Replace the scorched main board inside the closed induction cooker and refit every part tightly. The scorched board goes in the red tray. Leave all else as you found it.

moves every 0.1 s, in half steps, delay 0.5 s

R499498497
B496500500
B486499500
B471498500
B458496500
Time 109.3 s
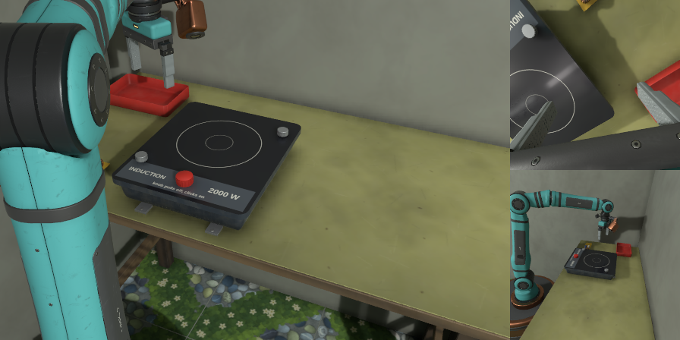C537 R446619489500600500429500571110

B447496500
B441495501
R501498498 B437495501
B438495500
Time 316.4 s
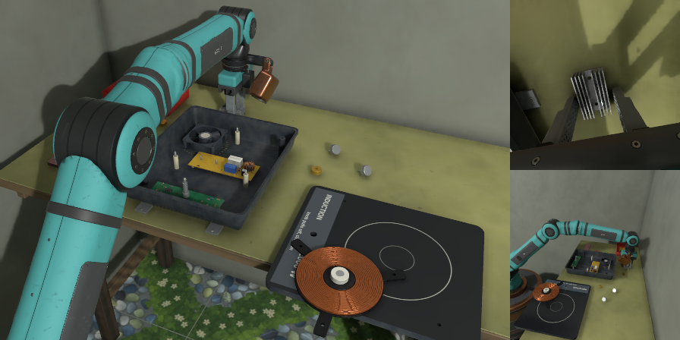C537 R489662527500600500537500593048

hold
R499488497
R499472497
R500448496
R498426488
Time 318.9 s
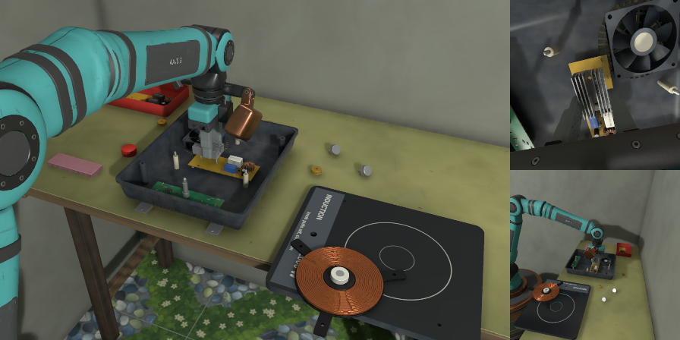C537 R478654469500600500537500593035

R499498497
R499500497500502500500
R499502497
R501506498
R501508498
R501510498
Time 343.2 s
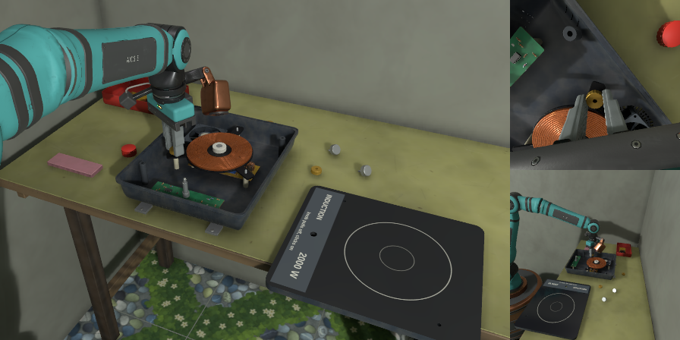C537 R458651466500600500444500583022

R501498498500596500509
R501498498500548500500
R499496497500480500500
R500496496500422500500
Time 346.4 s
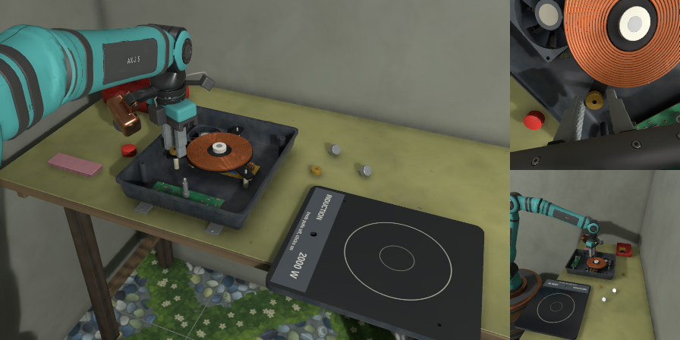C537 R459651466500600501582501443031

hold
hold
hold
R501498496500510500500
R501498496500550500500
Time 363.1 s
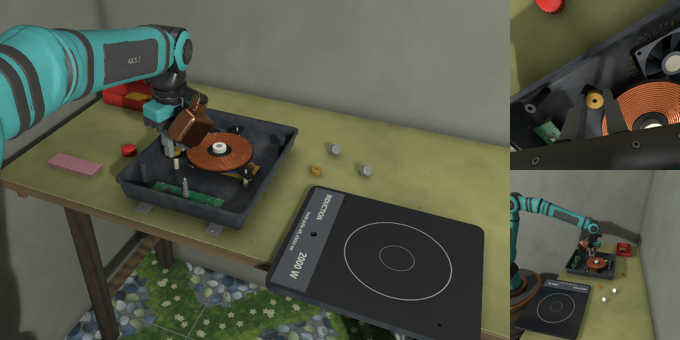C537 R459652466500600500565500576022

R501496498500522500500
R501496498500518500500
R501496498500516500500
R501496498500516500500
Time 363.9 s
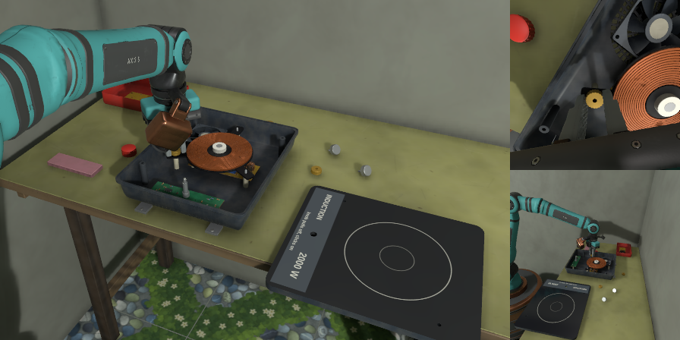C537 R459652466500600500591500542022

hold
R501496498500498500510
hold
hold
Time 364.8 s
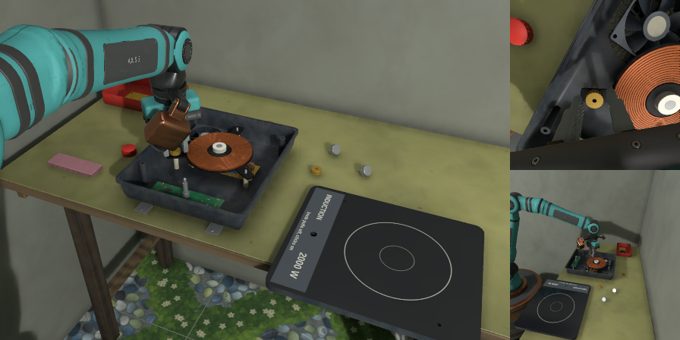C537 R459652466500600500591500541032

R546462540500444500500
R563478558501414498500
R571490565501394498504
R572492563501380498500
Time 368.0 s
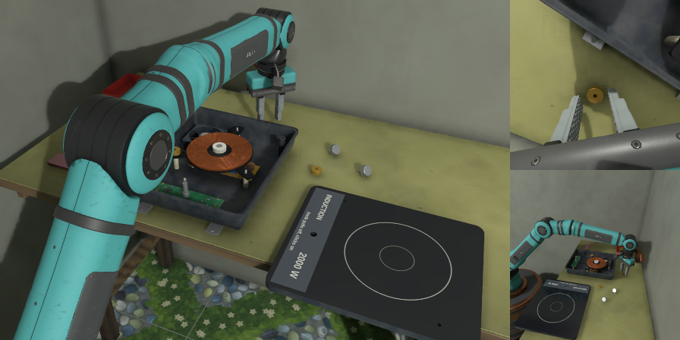C537 R511660513500600500407500463036

R499496497500500500464
hold
hold
hold
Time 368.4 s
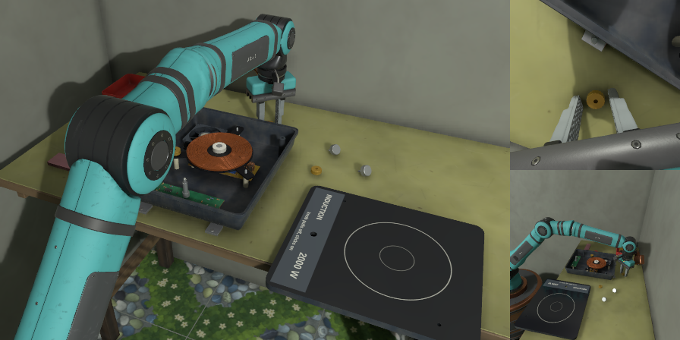C537 R511662513500600500407500463036

R501492498
R501478498500498500500
R499460497500490500500
R496440494501464498500
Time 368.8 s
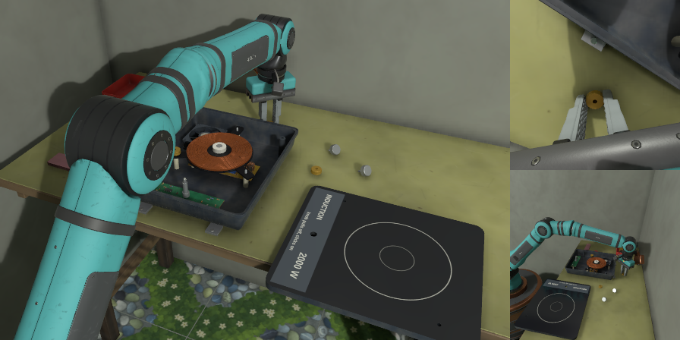C537 R511662513500600500407500463022

R492430488500434500500
R487430484500412500500
R483442478500406500500
R478454474500404500500
R474464468500404500500
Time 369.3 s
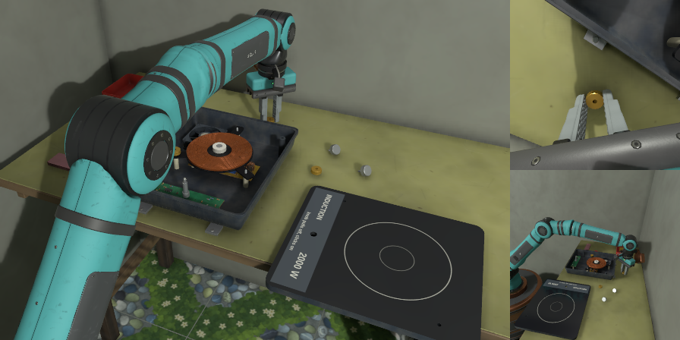C537 R511658513500600500408500460022

R469472464500404500500
R468482461500404500500
R466488461500404500500
R466494461498404499500
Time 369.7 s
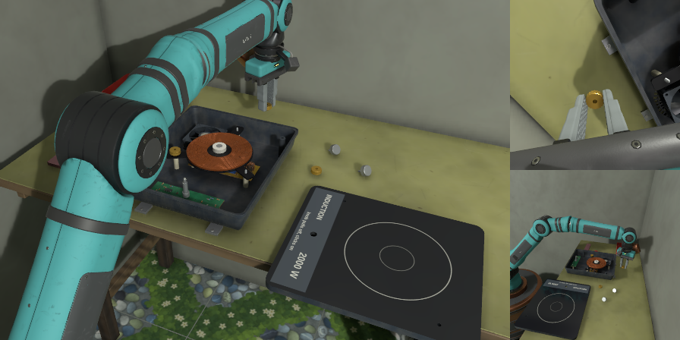C537 R508646510501600500447501415022

R464496460498404499500
R461500457497404501500
R458504453499408502500
R459512451500414500500
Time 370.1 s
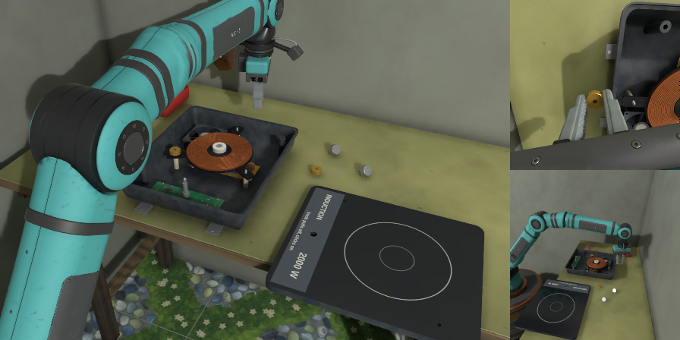C537 R502643503501600501504501400022

R469520464500440500500
R483526478500466500500
R495522491
R499510497500496500500
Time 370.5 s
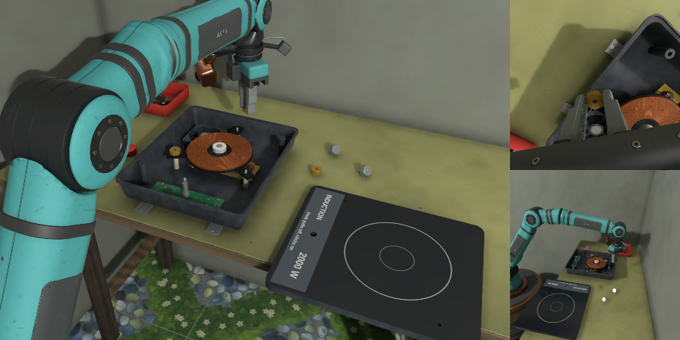C537 R496643497500600500554500416022

hold
hold
hold
hold
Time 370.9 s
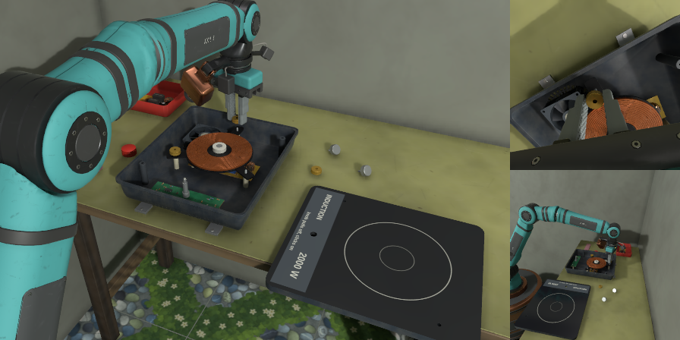C537 R491648492500600500580500439022

R501498496
R503500497
R503504497
R501508496
R500510496
R500510496
R501506498
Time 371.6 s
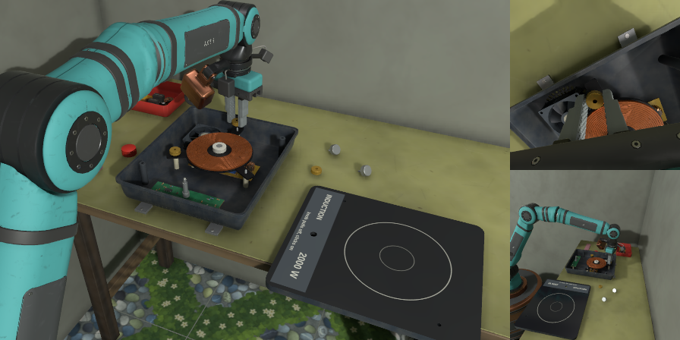C537 R491648492500600500580500440022

R501506498
R501494498
hold
hold
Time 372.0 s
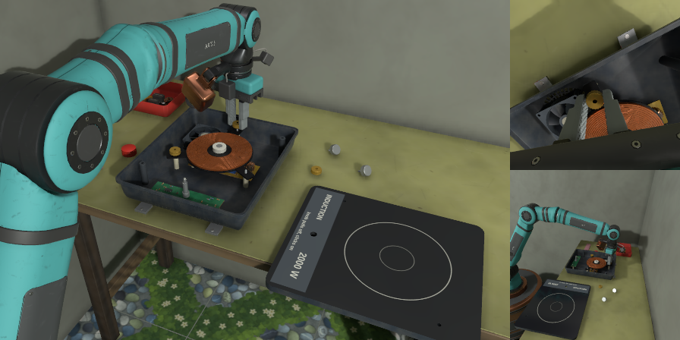C537 R491650492500600500580500440022

hold
hold
hold
hold
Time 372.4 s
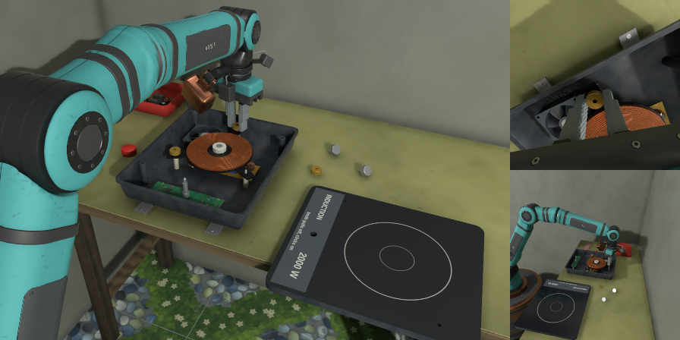C537 R491651492500600500580500440022

R501500496
R501502496
hold
hold
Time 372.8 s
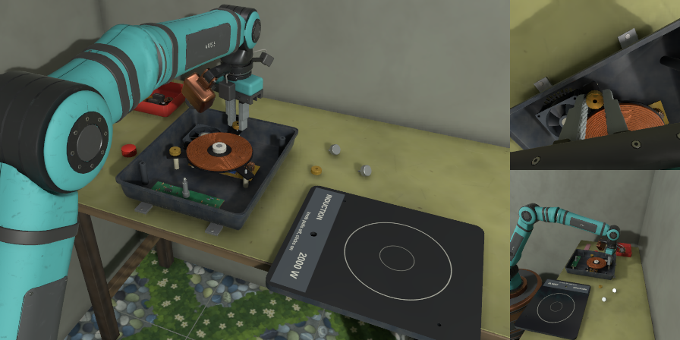C537 R491650492500600500580500440022

hold
R501498496500546500500
R501498496500590500500
R501498496500624500500
R501498496500630500500
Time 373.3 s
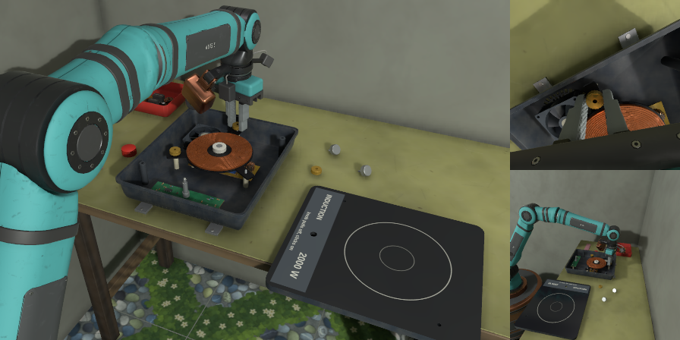C537 R491651492500600500580500440022

R501496496500632500500
R501496496500632500500
R501496496500632500500
R501496496500632500500
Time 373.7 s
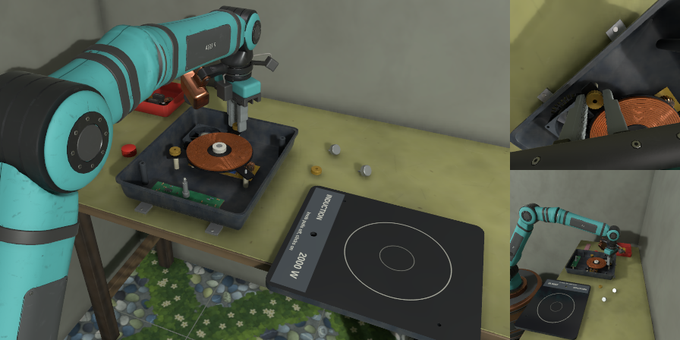C537 R491651492500600500556500417022

R501496496500634500500
R501496496500634500500
R501496496500632500500
R501496496500632500500
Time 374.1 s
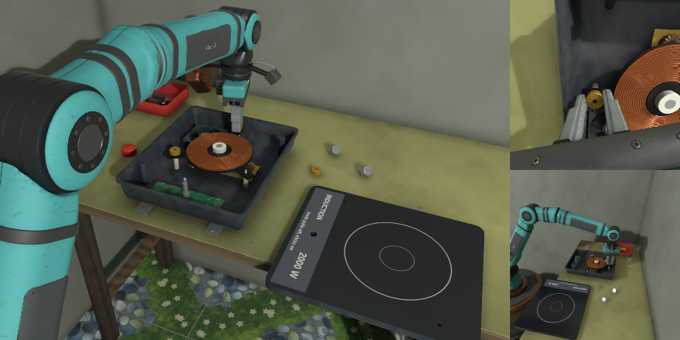C537 R491651492500600500479500402022

R501496496498632499500
R501496496498632499500
R501496496498632499500
R501496496500634500500
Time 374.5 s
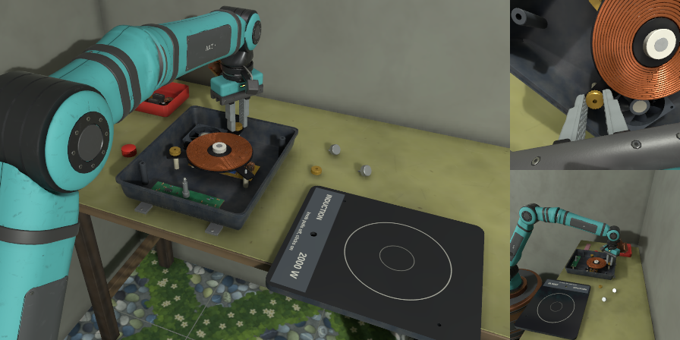C537 R491651492500600500414500449022

R501496496500634500500
R501496496500632500500
R501496496500632500500
R501496496500632500500
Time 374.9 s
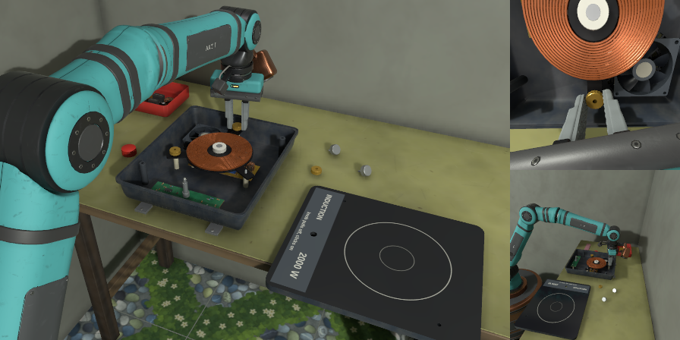C537 R491651492500600500404500527022

R501496496500632500500
R501496496500632500500
R501496496500634500500
R501496496500630500510
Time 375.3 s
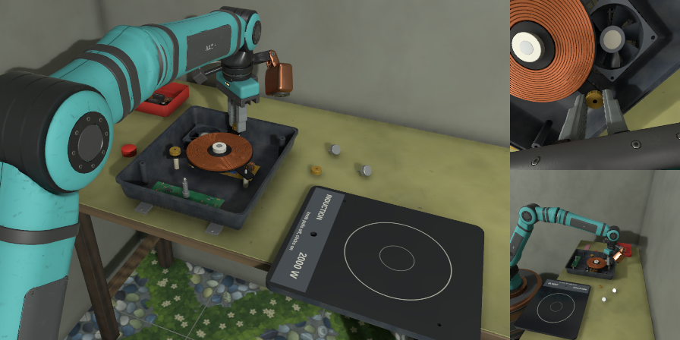C537 R491651492500600500463500593022

R501496496500596500509
R501496496500552500500
hold
R499498497500500500500
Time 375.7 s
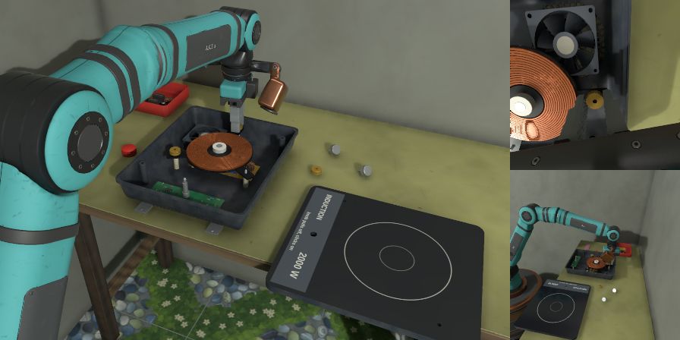C537 R491651492500600500543500590022

R499498497500462500500
R499496497500418500500
R499496497500384500500
R501496498500372500500
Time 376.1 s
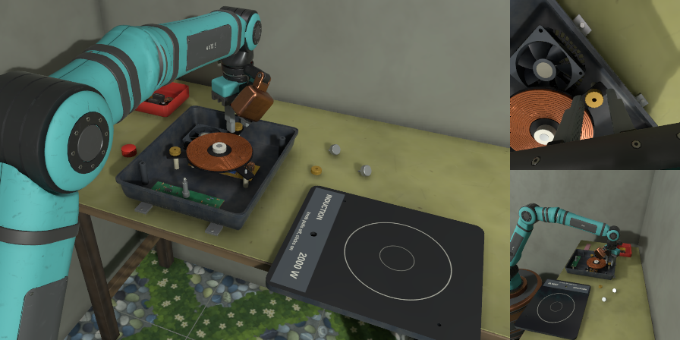C537 R492651492500600500577500564031

R501498498500370500500
R501498498500368500500
R499496497500368500500
R499496497500368500500
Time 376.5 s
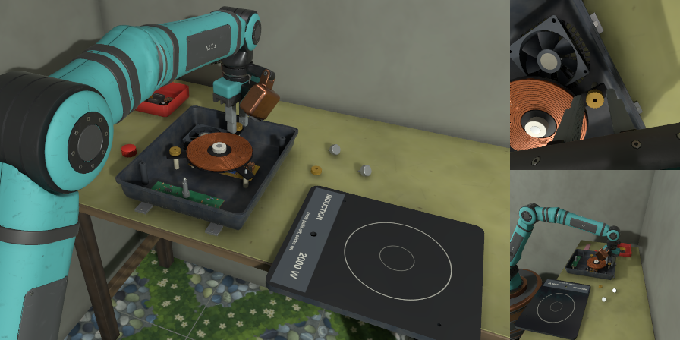C537 R491651492500600500546500589031

R499496497502370501500
R501498498502370501500
R501496496502370501500
R501496496500368500500
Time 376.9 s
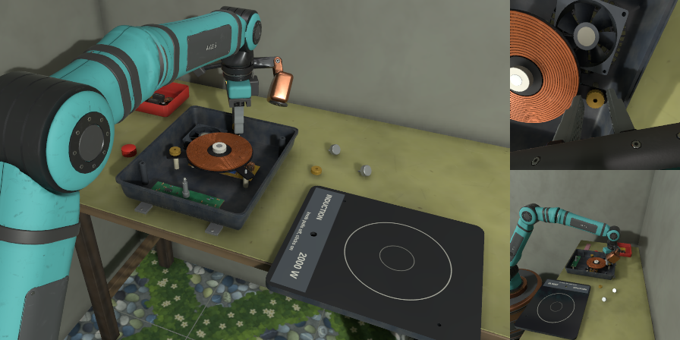C537 R492651492500600499477500597031

R499496497500368500500
R499498497500368500500
R499498497502370501500
R501496498502370501500
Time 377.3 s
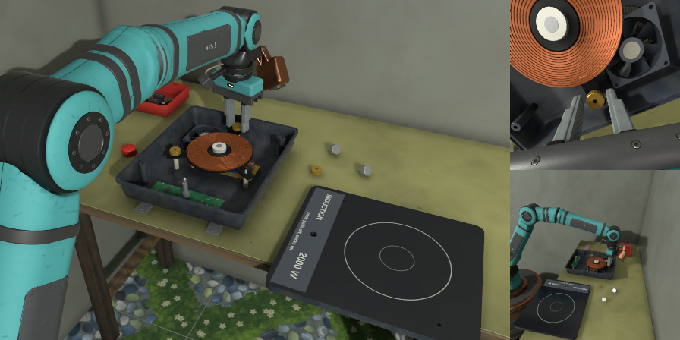C537 R491651492500600500413500550031

R501496498500370500500
R501496498500368500500
R499498497500368500500
R501496496500368500500
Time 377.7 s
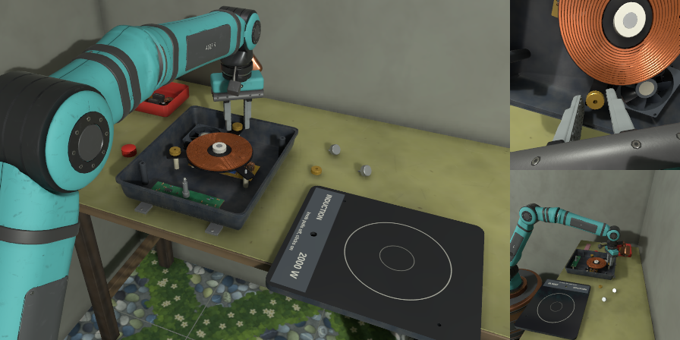C537 R491651492500600500408500461031

R501496498500370500500
R501496498500370500500
R499496497499370502500
R499496497498368499500
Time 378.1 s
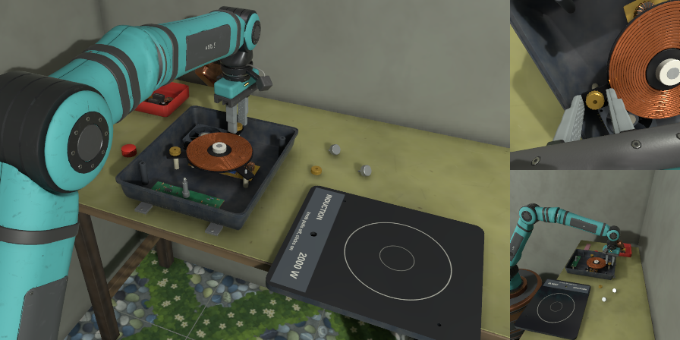C537 R491651492500600500465500406031

R499496497498396499500
R501498498500440500500
hold
hold
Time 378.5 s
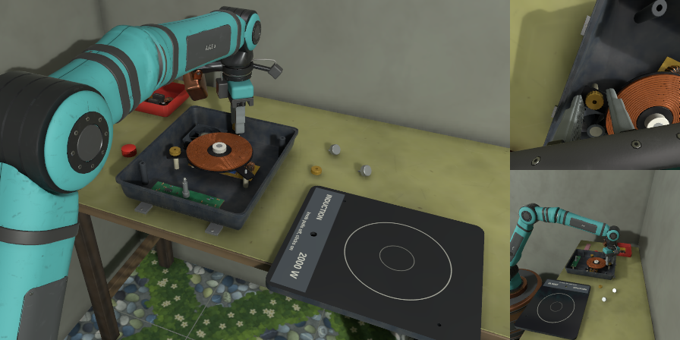C537 R492651492500600500535500406031

hold
R499496497500502500469
hold
hold
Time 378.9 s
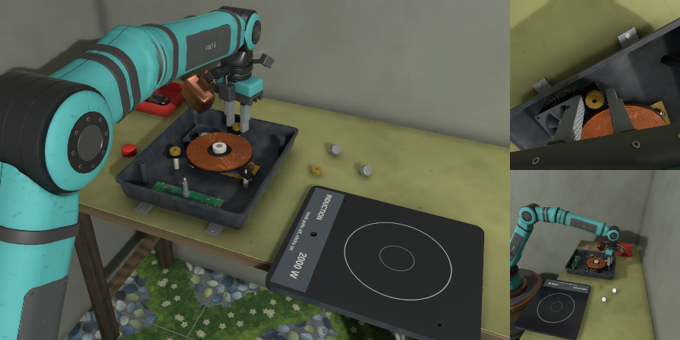C537 R491651492500600500580500440031

hold
hold
R501496496500528500500
R501496496500572500500
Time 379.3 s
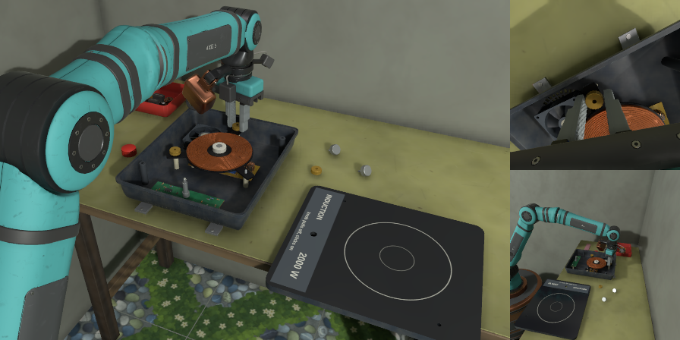C537 R491651492500600500580500440023

R501496496500610500500
R501496496500628500500
R501496496500632500500
R501496496500632500500
R501496496500632500500
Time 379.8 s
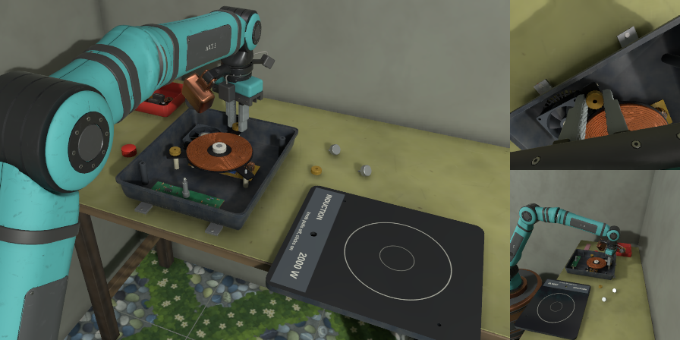C537 R491651492500600500574500433023

R501496496500632500500
R501496496500634500500
R501496496500634500500
R501496496500634500500
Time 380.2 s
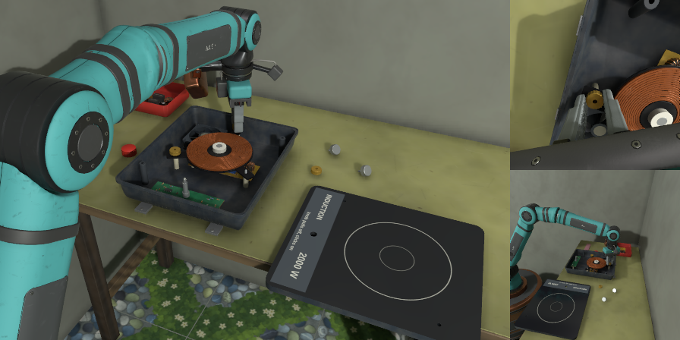C537 R491651492500600500507500400023

R501496496500632500500
R501496496500632500500
R501496496500632500500
R501496496500632500500
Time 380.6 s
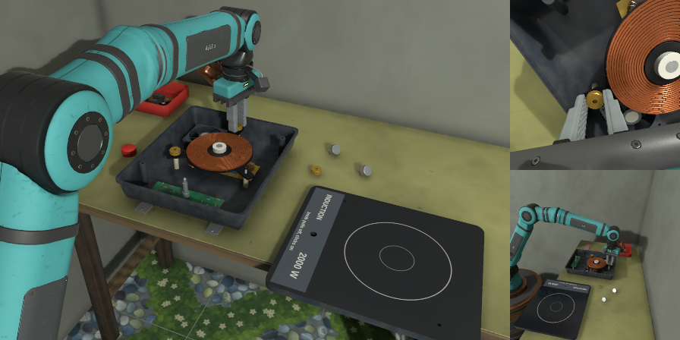C537 R491651492500600500425500434023

R501496496500632500500
R501496496500634500500
R501496496500634500500
R501496496500634500500
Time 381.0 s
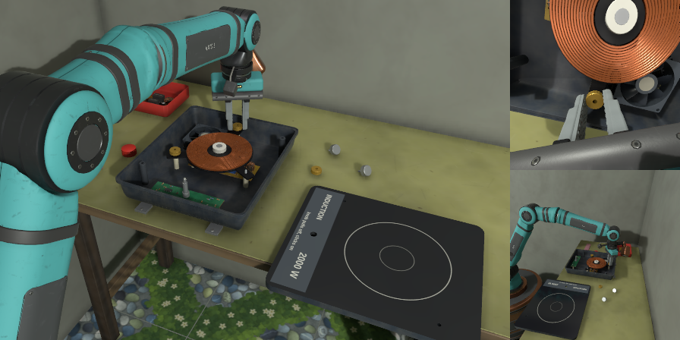C537 R491651492500600500400500509023

R501496496500632500500
R501496496500632500500
R501496496500632500500
R501496496500632500500
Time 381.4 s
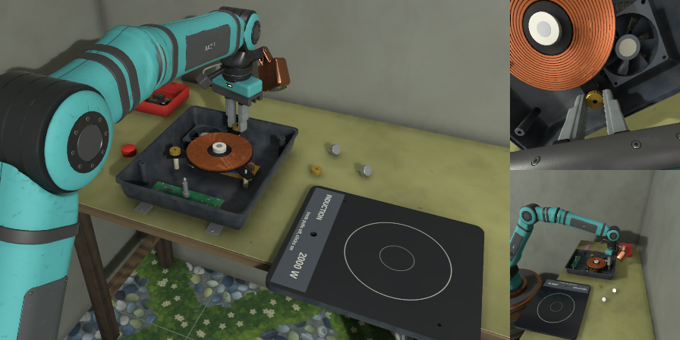C537 R491651492500600500431500572023

R501496496500634500500
R501496496500612500510
R501496496501570498508
hold
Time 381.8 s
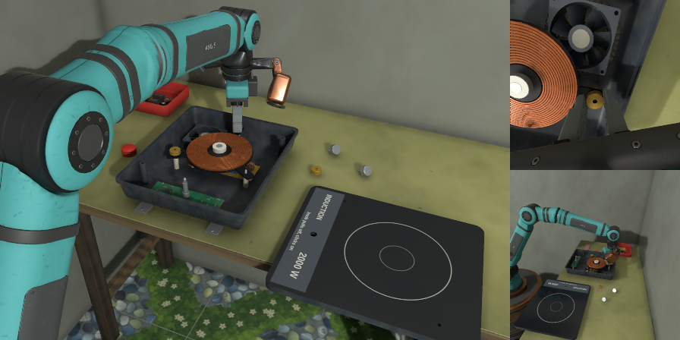C537 R491651492500600499515500599023

hold
R501498498500480500500
R501498498500436500500
R501496498499396502500
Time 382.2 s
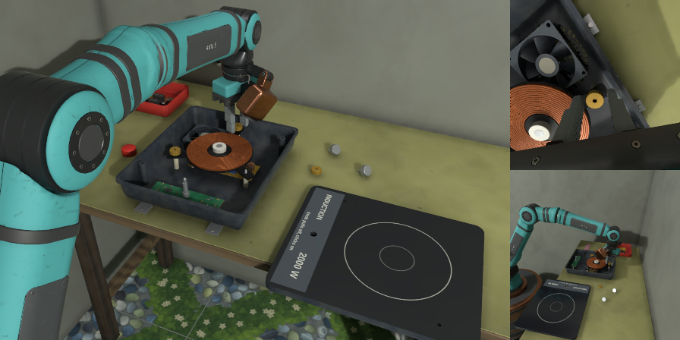C537 R491651492500600500572500569031

R499496497500376500500
R500496496502370501500
R500498496502368501500
R501496496500368500500
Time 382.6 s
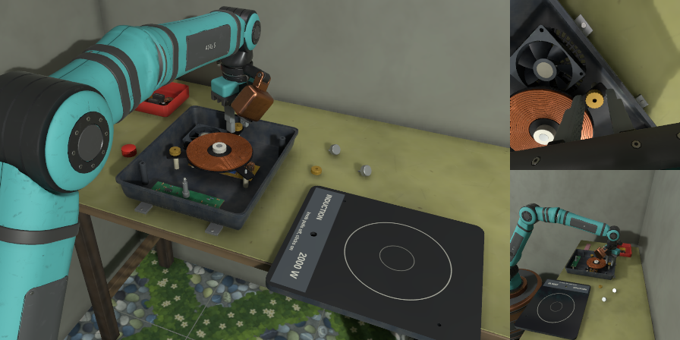C537 R492651492500600500567500574031

R501498498500370500500
R499496497500370500500
R499496497500368500500
R499496497502368501500
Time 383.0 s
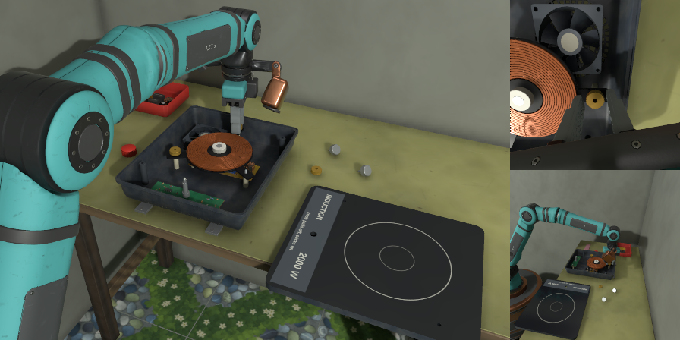C537 R491651492500600500505500600031

R501496498502368501500
R501498498502370501500
R501496498500370500500
R499496497500370500500
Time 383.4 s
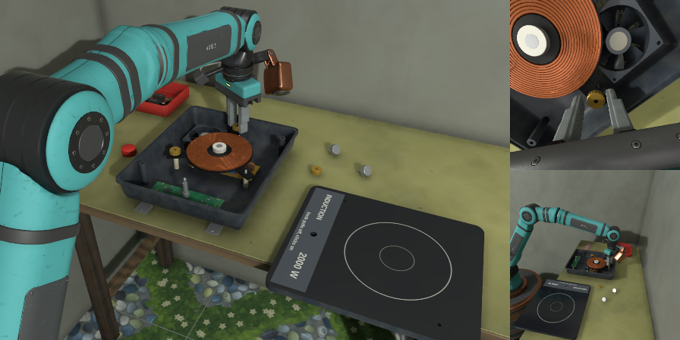C537 R491651492500600499431500572031

R499496497500368500500
R499498497500368500500
R501498498500368500500
R501496498500370500500
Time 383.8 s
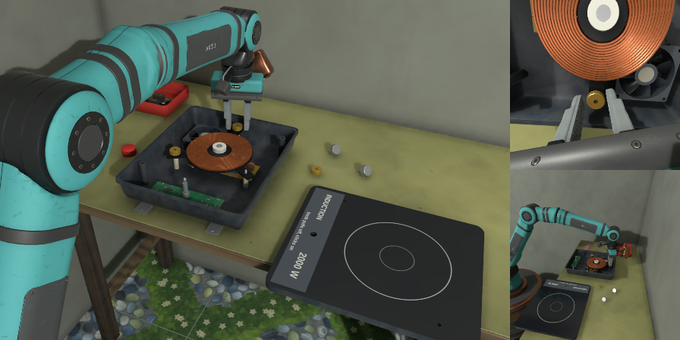C537 R491651492500600500401500489031

R501496496499370502500
R501496496499370502500
R501498498499368502500
R501498498500368500500
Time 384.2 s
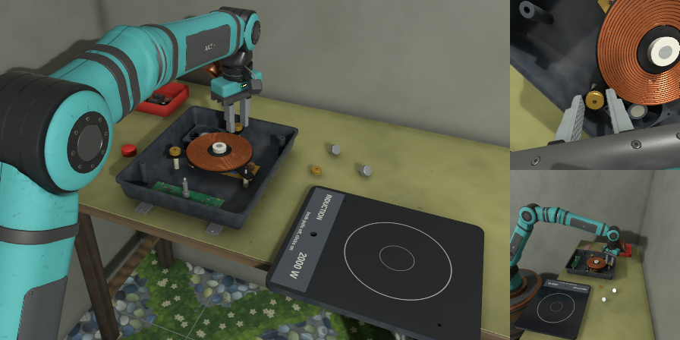C537 R491651492501600500441500420031

R499496497500368500500
R499496497500382500500
R499496497500424500500
R501498498500466500500
